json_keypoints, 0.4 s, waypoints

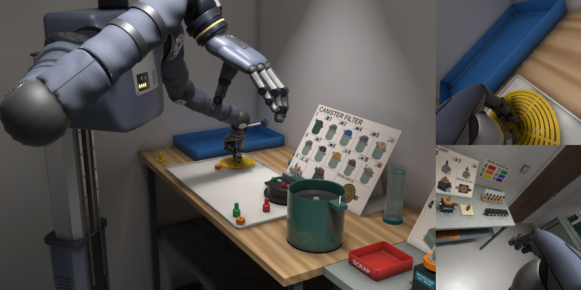R 448 -278 1361, 0 0 -100, 100 0 0, 96, tips 15 -12 123, 21 106 124, 4 106 125, -13 107 122, -28 104 102. L 125 809 876, 0 -1 -100, 49 -87 0, 8, tips 15 -33 124, 24 -54 125, 7 -59 125, -10 -40 64, -22 -40 58. Base. Camera 667 -1116 1578, -29 91 -31, 95 31 -1
{"right": {"points": [448.0, -278.0, 1481.4, 390.0, -278.0, 1361.4, 506.0, -278.0, 1361.4], "thumb": [14.9, -12.0, 123.1], "index": [21.1, 105.6, 124.2], "middle": [3.9, 106.3, 125.3], "ring": [-12.5, 106.7, 121.6], "little": [-28.1, 104.4, 102.2]}, "left": {"points": [125.2, 810.0, 996.1, 132.3, 797.0, 876.2, 118.3, 821.7, 876.0], "thumb": [15.1, -33.3, 124.2], "index": [23.6, -54.2, 125.4], "middle": [6.6, -59.3, 125.5], "ring": [-9.8, -40.5, 64.1], "little": [-21.6, -39.6, 58.2]}, "base": [0.0, 0.0, 0.000]}

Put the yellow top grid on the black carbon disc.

{"right": {"points": [447.9, -278.2, 1481.5, 389.9, -278.2, 1361.5, 505.9, -278.2, 1361.5]}, "left": {"points": [144.0, 783.3, 1048.8, 148.1, 773.7, 928.8, 140.1, 792.0, 928.7], "thumb": [15.3, -41.1, 122.1], "index": [22.6, -50.7, 123.4], "middle": [5.6, -55.2, 123.4], "ring": [-9.8, -40.4, 60.3], "little": [-21.0, -39.7, 54.7]}}
